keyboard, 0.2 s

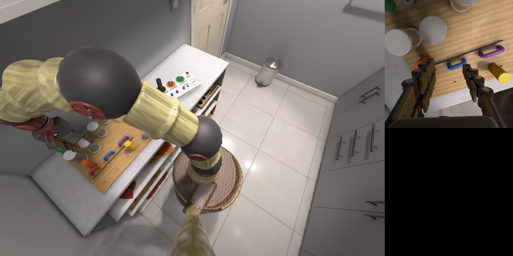R -516 600 219, 1 100 1, 79 -1 61, 48. Base. Camera 795, 0 89 45, 100 0 0

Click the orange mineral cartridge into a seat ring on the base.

> a23 f12 s37
